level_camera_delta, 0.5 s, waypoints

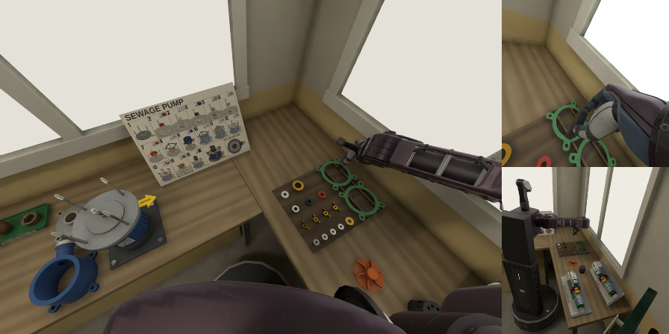R 314 480 356, -14 99 10, 59 0 81, 12, tips 13 21 105, 13 54 106, 6 38 53, -9 35 47, -18 35 43. Base. Camera 666, 0 83 56, 100 0 0

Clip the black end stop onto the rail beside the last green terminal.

R501500500500500500488t501517495i503483494m500500501r500500500l500500500 B394467400
